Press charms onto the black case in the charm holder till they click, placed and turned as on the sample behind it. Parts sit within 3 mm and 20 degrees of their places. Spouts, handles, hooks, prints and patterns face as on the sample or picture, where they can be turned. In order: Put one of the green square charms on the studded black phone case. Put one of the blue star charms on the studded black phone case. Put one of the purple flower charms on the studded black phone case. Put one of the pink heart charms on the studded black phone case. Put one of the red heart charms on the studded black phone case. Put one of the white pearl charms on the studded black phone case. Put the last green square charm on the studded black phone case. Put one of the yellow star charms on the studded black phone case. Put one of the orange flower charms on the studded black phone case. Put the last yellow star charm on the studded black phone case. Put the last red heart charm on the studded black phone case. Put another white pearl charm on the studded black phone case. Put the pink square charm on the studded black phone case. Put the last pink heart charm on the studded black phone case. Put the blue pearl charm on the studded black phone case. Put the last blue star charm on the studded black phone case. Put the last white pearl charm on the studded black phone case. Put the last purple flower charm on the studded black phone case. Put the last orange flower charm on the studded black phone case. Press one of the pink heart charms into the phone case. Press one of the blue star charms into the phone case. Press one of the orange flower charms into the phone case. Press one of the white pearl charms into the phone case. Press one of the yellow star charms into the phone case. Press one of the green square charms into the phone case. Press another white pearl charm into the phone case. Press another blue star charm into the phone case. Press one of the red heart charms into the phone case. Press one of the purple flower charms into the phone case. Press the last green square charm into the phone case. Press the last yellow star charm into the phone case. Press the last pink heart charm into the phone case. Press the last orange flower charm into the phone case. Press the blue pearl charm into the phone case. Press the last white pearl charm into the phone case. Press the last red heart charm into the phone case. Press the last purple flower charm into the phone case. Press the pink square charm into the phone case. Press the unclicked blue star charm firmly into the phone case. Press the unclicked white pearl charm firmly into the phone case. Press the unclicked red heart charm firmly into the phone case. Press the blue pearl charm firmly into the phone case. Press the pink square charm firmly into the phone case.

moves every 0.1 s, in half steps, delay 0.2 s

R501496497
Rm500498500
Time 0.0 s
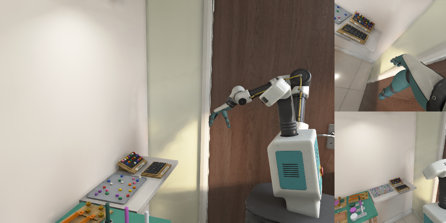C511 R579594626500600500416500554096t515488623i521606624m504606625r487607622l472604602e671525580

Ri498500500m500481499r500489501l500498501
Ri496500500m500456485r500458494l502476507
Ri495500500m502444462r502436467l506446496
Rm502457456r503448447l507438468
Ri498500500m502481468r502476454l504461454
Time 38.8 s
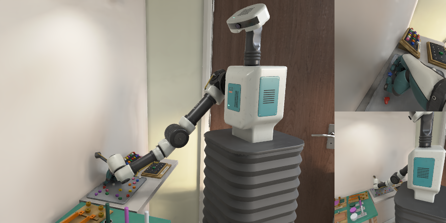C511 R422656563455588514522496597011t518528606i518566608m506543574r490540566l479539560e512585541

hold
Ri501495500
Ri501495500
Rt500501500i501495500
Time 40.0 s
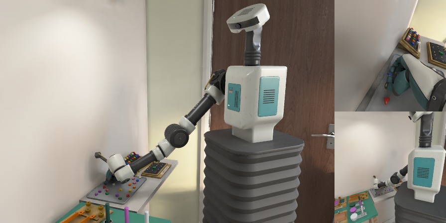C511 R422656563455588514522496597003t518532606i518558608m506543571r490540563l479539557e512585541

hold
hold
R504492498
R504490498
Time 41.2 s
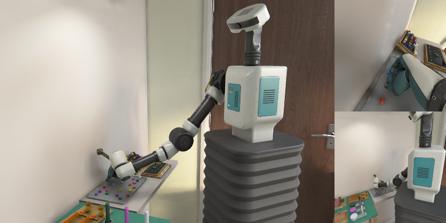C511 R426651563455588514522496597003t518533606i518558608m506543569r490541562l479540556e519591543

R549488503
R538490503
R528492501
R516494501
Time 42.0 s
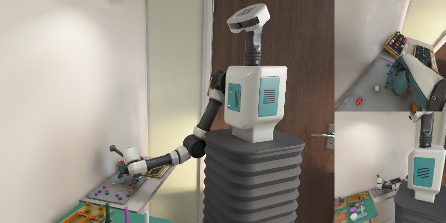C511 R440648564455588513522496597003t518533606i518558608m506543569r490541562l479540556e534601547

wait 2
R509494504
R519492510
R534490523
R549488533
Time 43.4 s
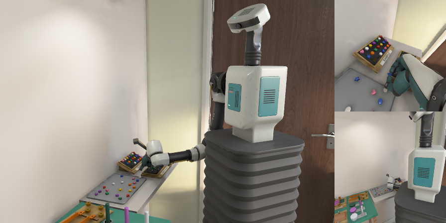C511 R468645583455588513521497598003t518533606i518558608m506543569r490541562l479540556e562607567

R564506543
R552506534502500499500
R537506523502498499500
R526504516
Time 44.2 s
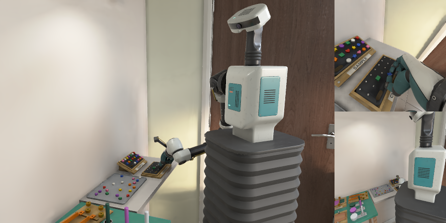C511 R490648599455588512519496598003t518533606i518558608m506543569r490541562l478540556e584599588

hold
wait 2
R498498496
R495500496
hold
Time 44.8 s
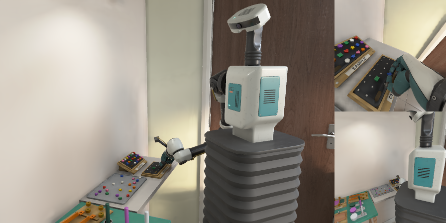C511 R490648599455588512519496598003t518533606i518558608m506543569r490541562l479540556e584599588

R496498497
hold
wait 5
R498502496
R499506498
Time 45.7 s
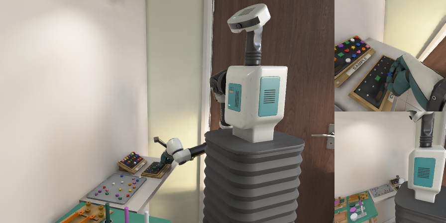C511 R490648599455588512519496598003t518533606i518558608m506543569r490541562l479540556e583599588

R499508498
R501510497
R501508497
R499506498
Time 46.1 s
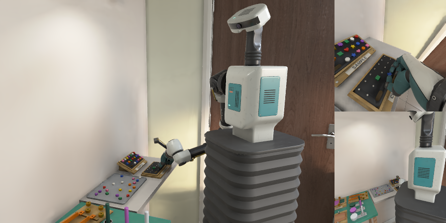C511 R490650599455588512519496598003t518533606i518558608m506543569r490541562l479540556e583600587

R498504496
hold
hold
R499498498
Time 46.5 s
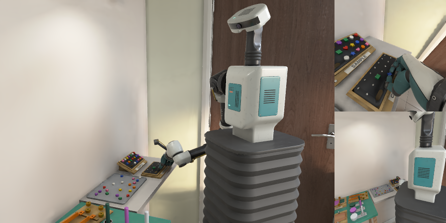C511 R490651599455588512519496598003t518533606i518558608m506543569r490541562l479540556e583600586

hold
hold
Ri500499499
R499496498t499500500i500499500
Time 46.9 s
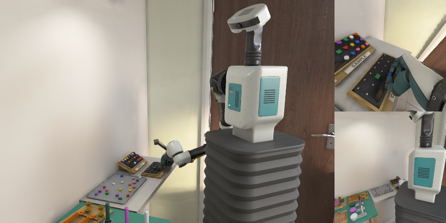C511 R490651599455588512519496598003t518533606i518558608m506543569r490541562l479540556e583600586

R499494498t500498500i500502500
R499490498t500495501i499504500
R499486498t500494500i499508500m500500501r500500501l500500501
R501482497t500497500i499506500m500500502r500500502l500500502
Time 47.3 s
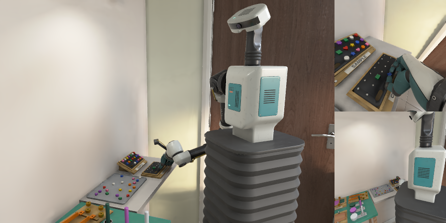C511 R490651599455588512519496598004t517532606i518559608m506543569r490541562l478540556e583600587

R501478497
R498478496t500501500m500500503r500500502
R490478494499498498500m500500503r500500502l500500501
R483480489499496494500
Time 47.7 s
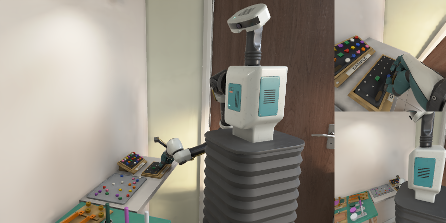C511 R490647599455588512519496598012t517528606i517566608m506543571r490541564l478540558e584599588

R467484481499492489500r500499501
R453488471499490485500l501499501
R437492461498490483500
R427496455499488480500
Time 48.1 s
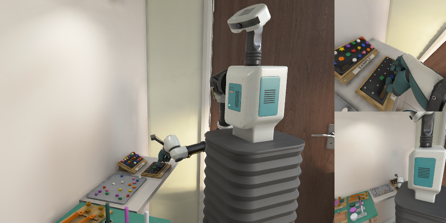C511 R486644596459591510515496599011t517528606i517566608m506543574r490540566l478540559e580600588

R420496452499488480500
R417496449499488480500
R414496448500488482500
R417496449500488482500
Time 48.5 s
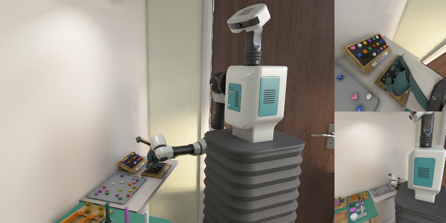C511 R471644587471596506507496600011t517528606i517566608m506543574r490540566l479539559e564605577

R420496452500488482500
R427496455500490482500
R439496462501490481500
R452494469502488483500
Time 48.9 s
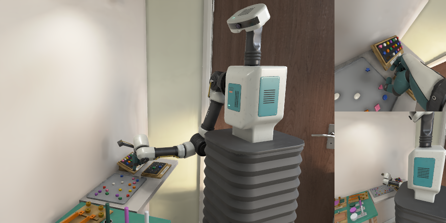C511 R454644577484599503498496600011t517528606i517566608m506543574r490540566l479539559e544604564

R466496477501488486500
R476496484501492488500
R486496491500494491500
R495496494
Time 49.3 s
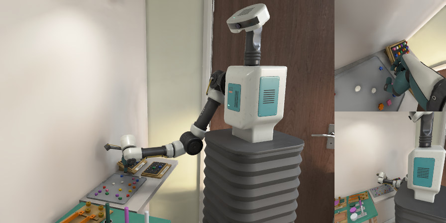C511 R445644572496600504490496599011t517528606i517566608m506543574r490540566l479539559e531599555

R499496498501498497500
hold
hold
hold
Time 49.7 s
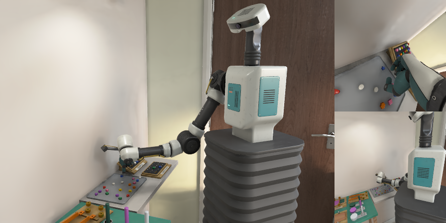C511 R443644571500600504487496599011t517528606i517566608m506543574r490540566l479539559e527598554

hold
hold
R506496499
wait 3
B500500501
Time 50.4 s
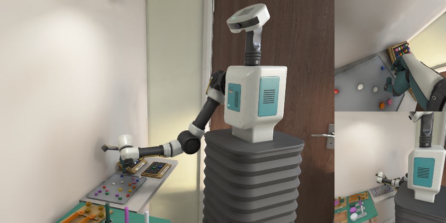C511 R444644571500600504487496599011t517528606i517566608m506543574r490540566l479539559e527598554

B500500511
B500500527
B500500545
B500500556
B500500559
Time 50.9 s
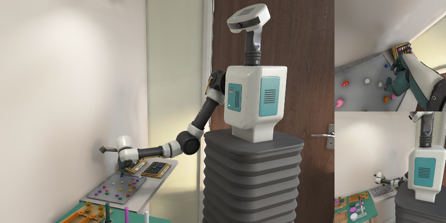C511 R441644563500600504482496598011t517528606i517566608m506543574r490540566l479539559e526598552

B500500554
B500500542
B500500524
hold
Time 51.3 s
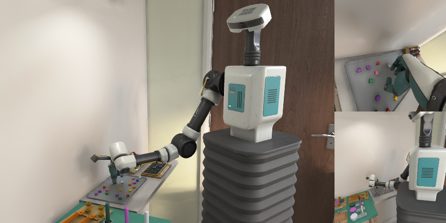C511 R435644539499600504466496594011t517528606i517566608m506543574r490540566l479539559e521598541

hold
hold
hold
hold
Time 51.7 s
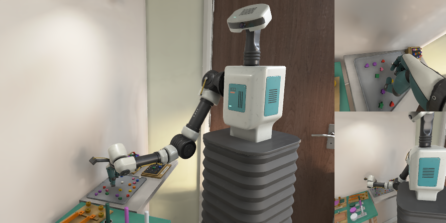C511 R434644535499600504464496593011t517528606i517566608m506543574r490540566l479539559e520598539

R496502500
R488506502
R471514504
R457518504
R451520505
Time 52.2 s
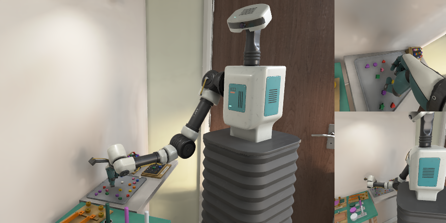C511 R433645535499600504464496593011t517528606i517566608m506543574r490540566l479539559e518597538

R454518506
R463516506
R475514504
R488508502
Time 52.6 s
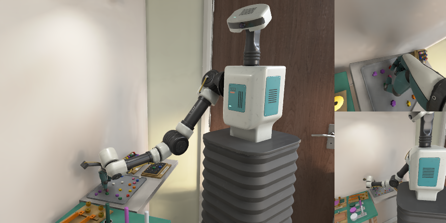C511 R423650536499600504464496593011t517528606i517566608m506543574r490540566l479539559e510591535

R496502500
hold
hold
hold
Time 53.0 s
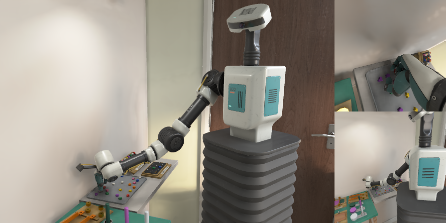C511 R419652537499600504464496593011t517528606i517566608m506543574r490540566l479539559e505587533

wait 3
R504502498
R505508497
R505510497
R505508497
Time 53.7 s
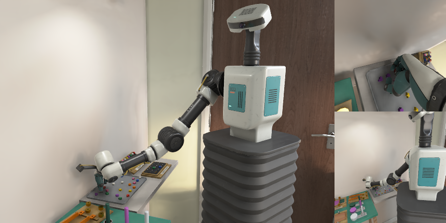C511 R419653537499600504464496593011t517528606i517566608m506543574r490540566l479539559e505587533

hold
R504500500
hold
hold
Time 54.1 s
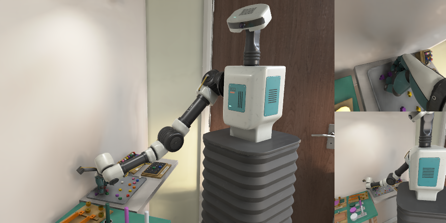C511 R420655536499600504464496593011t517528606i517566608m506543574r490540566l479539559e505587532

hold
R502498499t500505500i501494500
R502500499
hold
Ri501494500
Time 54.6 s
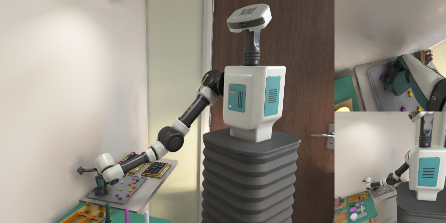C511 R420656537499600504464496593008t517530607i518564608m506543574r490540566l479539559e505587532

Rt500501500i500494500
Rt500499500i500499499
Rt500500499i500499498m500500499r500500499l500500499
Rm500500498r500501498l500500498
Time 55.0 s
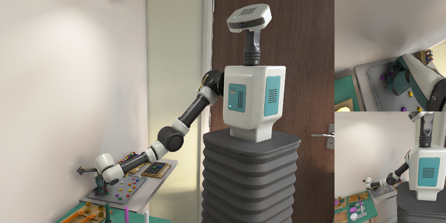C511 R420656537499600504464496593003t517532607i518558609m506543574r490540566l479539559e505587532

Rt500503499i500497499m500500497r500500497
R503492501m500500497l500501498
R504488500r500501498
R503480501t500501499m500501498r500501498
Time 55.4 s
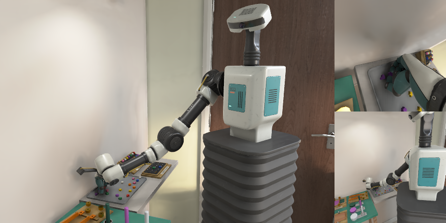C511 R420656536499600504464496593003t517532606i518558608m506543572r490540564l478539557e505587532

R503476501l501500499
R506470503501502502500
R511468508500506500500
R519468519500510500500
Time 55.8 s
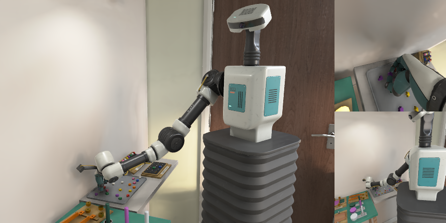C511 R420653537499600504464496593003t517533606i518558608m507544569r490541562l479540556e506588533

R531470533500514500500
R546478548500518500500
R555480562500520500500
R560488568500520500500
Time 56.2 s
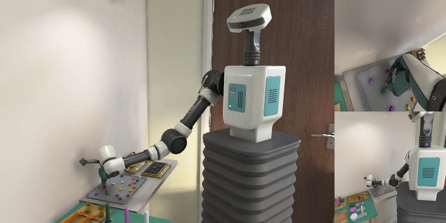C511 R424647542499600504471496596003t517533606i518558608m507544569r490541561l479540556e509591537

R566492574500522500500
R567496576500522500500
R569496575502520499500
R567496576502520499500
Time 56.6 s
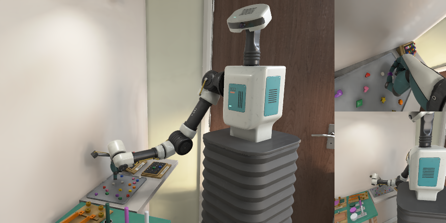C511 R437645556499600504486496599003t517533606i518558608m507544569r490541561l479540556e517597551

R567496576499520498500
R567496576499520498500
R566498574500520500500
R566498574500520500500
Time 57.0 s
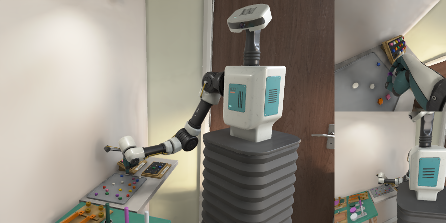C511 R451645572499600504500496600003t517533606i518558608m507544569r490541561l479540556e526599569

R566496574501520497500
R565496572501520497500
R560498568500520500500
R553498558500522500500
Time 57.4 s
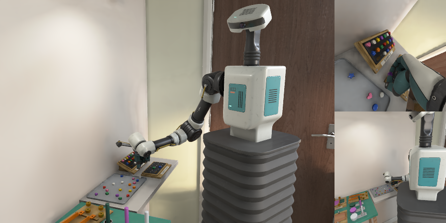C511 R464645588500600504515496599003t517533606i518558608m507544569r490541561l479540556e533593590

R543500547499522498500
R532504535499520498500
R525506525502516499500
R517504516502512499500
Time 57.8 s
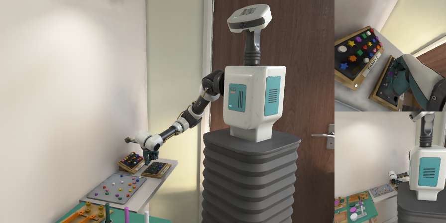C511 R475646600501600504529496596003t517533606i518558608m507544569r490541561l479540556e535579609

R509502509500508500500
hold
R500498500500502500500
hold
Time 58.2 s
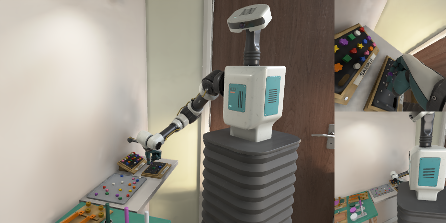C511 R478647603501600504537496593003t517533606i518558608m507544569r490541561l479540556e535573613

hold
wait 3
R499498494
hold
hold
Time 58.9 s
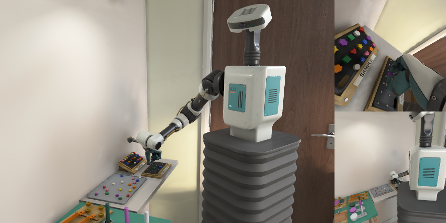C511 R478647603501600504537496593003t517533606i518558608m507544569r490541561l479540556e535573613

hold
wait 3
R499502498499498498500
R497506499499496498500
R497512499
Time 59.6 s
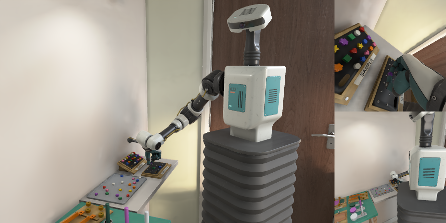C511 R477648603501600504537496593003t517533606i518558608m507544569r490541561l479540556e535574613

R499512498500498500500
R501512497
R502508499
R500504500
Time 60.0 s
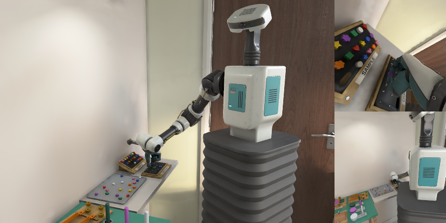C511 R477650603502600503535496594003t517533606i518558608m507544569r490541561l479540556e536577611

R499500498
hold
hold
hold
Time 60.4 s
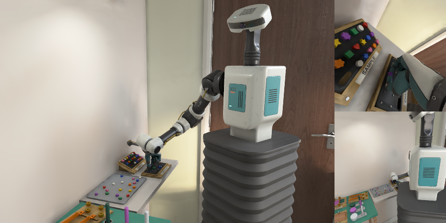C511 R477652603502600503535496594003t517533606i518558608m507544569r490541561l479540556e537579609

R501496497i500499500
R501492497t500499500i500501500
R501488497t500496501i500503500
R499482498t500494501i500505499
R499478498t500494500i499507499m500500502r500500502l500500502
R499476498t500499500i499505500m500499504
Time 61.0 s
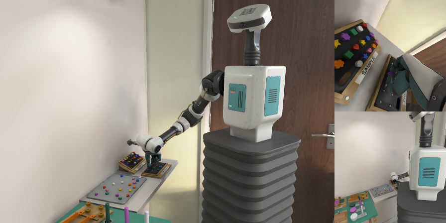C511 R477651603502600503535497594006t517531606i518560608m507544569r490541561l479540556e537578610

R501478497500498500500l500499502
R497482495500492500500m500500503r500500502l500500502
R493486488502486499500r500500502
R484490479502478499500l500500501
